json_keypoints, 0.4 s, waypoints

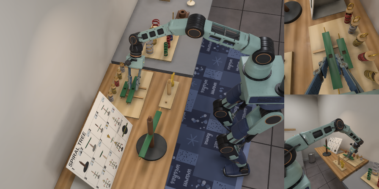R 692 -24 848, 11 45 -89, 97 -23 1, 27. Base. Camera 540 1231 2435, 5 -60 -80, -100 -2 -5
{"arm": {"points": [678.8, -77.8, 954.9, 669.4, -18.7, 848.3, 715.2, -29.7, 848.5]}, "base": [0.0, 0.0, 0.000]}

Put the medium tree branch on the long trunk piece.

{"arm": {"points": [649.6, -8.4, 1091.8, 653.9, 47.3, 985.2, 673.7, 42.1, 985.2]}, "base": [0.0, 0.1, 0.000]}
